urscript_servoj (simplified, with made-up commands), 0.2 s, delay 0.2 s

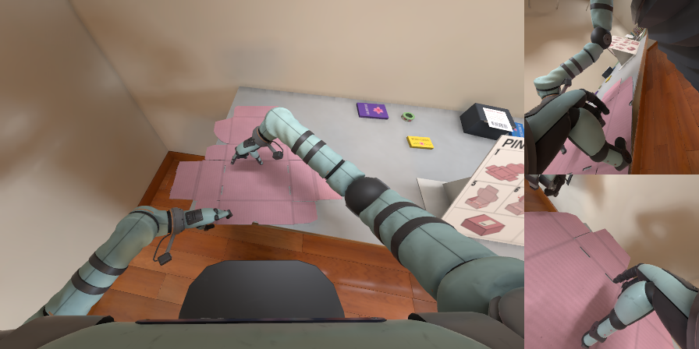R joints 55 11 -36 68 89 -86 -23, 505 51 45, 0 1 -100, 1 100 1, 61, tips 13 -11 103, 13 89 103, 5 37 63. L joints -7 39 -19 129 86 -57 -32, 297 117 39, 15 -38 -91, -33 85 -41, 28, tips 13 -12 91, 13 -68 91, 5 -37 62. Torso joints 251. Base. Head 0 52. Camera 127 1 582, 52 -1 -85, -1 -100 0
right: servoj([0.9516, 0.1884, -0.6341, 1.1839, 1.5550, -1.4974, -0.4015])
right: rq_move(61)
right: set_thumb([0.013, -0.011, 0.103])
right: set_index([0.013, 0.089, 0.103])
right: set_middle([0.005, 0.037, 0.063])
left: servoj([-0.1298, 0.6775, -0.3393, 2.2474, 1.4970, -0.9993, -0.5518])
left: rq_move(166)
left: set_thumb([0.013, -0.012, 0.091])
left: set_index([0.013, -0.068, 0.091])
left: set_middle([0.005, -0.037, 0.062])
set_torso([0.251])
set_base([0.000, 0.000, 0.0000])
set_head([-0.0071, 0.9020])

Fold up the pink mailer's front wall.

right: servoj([0.9471, 0.1816, -0.6348, 1.1684, 1.5470, -1.4856, -0.4183])
right: rq_move(60)
right: set_thumb([0.013, -0.010, 0.103])
right: set_index([0.013, 0.089, 0.104])
right: set_middle([0.005, 0.037, 0.062])
left: servoj([-0.1321, 0.6668, -0.3491, 2.2287, 1.4928, -0.9905, -0.5750])
left: set_thumb([0.013, -0.012, 0.090])
